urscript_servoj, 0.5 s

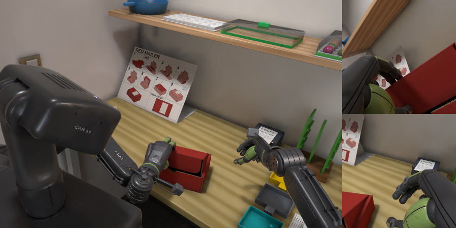R joints 79 65 -71 104 83 -41 49, 559 -205 175, 13 61 -78, 98 1 18, 31, tips 15 23 124, 23 69 125, 6 70 125, -10 40 66, -21 39 60. L joints 84 14 -108 117 -4 -115 107, 509 21 114, 75 14 -64, -63 -12 -77, 39, tips 15 -20 124, 23 -74 125, 6 -74 125, -10 -40 66, -21 -39 60. Torso joints 416. Base. Camera -166 -315 715, 77 39 -50, 48 -88 6
servoj([1.3755, 1.1303, -1.2314, 1.8180, 1.4546, -0.7243, 0.8550]) # right
rq_move(173) # right
set_thumb([0.015, 0.023, 0.124]) # right
set_index([0.023, 0.069, 0.125]) # right
set_middle([0.006, 0.070, 0.125]) # right
set_ring([-0.010, 0.040, 0.066]) # right
set_little([-0.021, 0.039, 0.060]) # right
servoj([1.4644, 0.2390, -1.8774, 2.0420, -0.0778, -2.0036, 1.8673]) # left
rq_move(151) # left
set_thumb([0.015, -0.020, 0.124]) # left
set_index([0.023, -0.074, 0.125]) # left
set_middle([0.006, -0.074, 0.125]) # left
set_ring([-0.010, -0.040, 0.066]) # left
set_little([-0.021, -0.039, 0.060]) # left
set_torso([0.416])
set_base([0.000, 0.000, 0.0000])

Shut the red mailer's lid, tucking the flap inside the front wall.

servoj([1.3736, 1.1312, -1.2318, 1.8187, 1.4541, -0.7220, 0.8544]) # right
rq_move(172) # right
set_thumb([0.015, 0.024, 0.124]) # right
set_middle([0.006, 0.069, 0.125]) # right
servoj([1.4471, 0.2870, -1.6856, 2.0668, 0.2070, -1.9241, 1.7886]) # left
rq_move(179) # left
set_thumb([0.016, -0.028, 0.124]) # left
set_index([0.023, -0.072, 0.125]) # left
set_middle([0.007, -0.070, 0.124]) # left
set_ring([-0.010, -0.040, 0.063]) # left
set_little([-0.021, -0.039, 0.057]) # left
